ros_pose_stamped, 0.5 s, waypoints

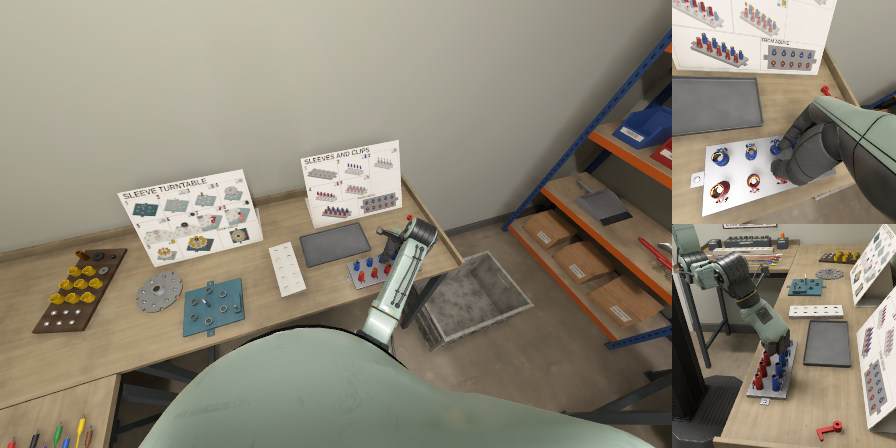R 506 -336 83, -9 33 -94, 78 -56 -28, 10, tips 19 36 149, 21 77 150, 8 52 90, -13 48 80. Base. Head -17 52. Camera 102 -23 884, 59 -18 -79, -29 -96 0
pose: {position: {x: 0.5062, y: -0.3357, z: 0.0830}, orientation: {x: -0.882, y: -0.437, z: -0.034, w: 0.173}}
gripper: {position: 0.0096}
thumb: {thumb_x: 0.0195, thumb_y: 0.0360, thumb_z: 0.1489}
index: {index_x: 0.0205, index_y: 0.0769, index_z: 0.1503}
middle: {middle_x: 0.0079, middle_y: 0.0525, middle_z: 0.0898}
ring: {ring_x: -0.0133, ring_y: 0.0483, ring_z: 0.0797}
base: {forward: 0.0000, left: 0.0000, turn_left: 0.000}
head: {pan: -0.298, tilt: 0.908}

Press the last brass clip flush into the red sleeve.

pose: {position: {x: 0.5064, y: -0.3422, z: 0.0821}, orientation: {x: -0.801, y: -0.574, z: -0.004, w: 0.172}}
gripper: {position: 0.0100}
thumb: {thumb_x: 0.0195, thumb_y: 0.0360, thumb_z: 0.1493}
index: {index_x: 0.0204, index_y: 0.0768, index_z: 0.1503}
middle: {middle_x: 0.0079, middle_y: 0.0521, middle_z: 0.0901}
ring: {ring_x: -0.0133, ring_y: 0.0483, ring_z: 0.0790}
